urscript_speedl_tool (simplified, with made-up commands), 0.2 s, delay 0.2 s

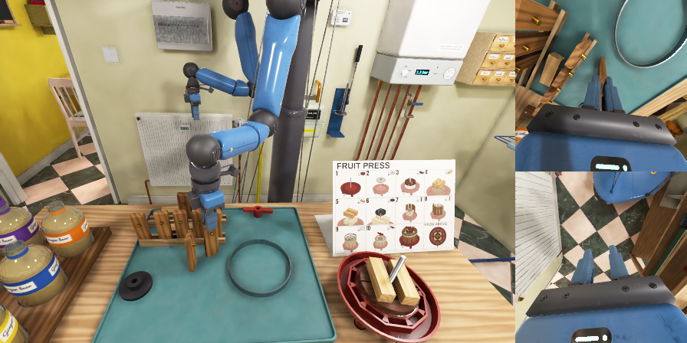R -305 433 1217, 0 100 0, 41 0 -91, 30. L -109 471 480, 0 100 0, 56 0 -83, 11. Base. Camera 617, 2 53 85, 100 -5 0

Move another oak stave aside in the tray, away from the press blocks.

right: speedl(in_tool([0.000, 0.000, 0.000, 0.00, 0.00, 0.00]), a=5)
right: rq_move(174)
left: speedl(in_tool([-0.003, 0.000, 0.035, 0.00, 0.00, 0.00]), a=5)
left: rq_move(255)
set_base([0.000, 0.000, 0.00])
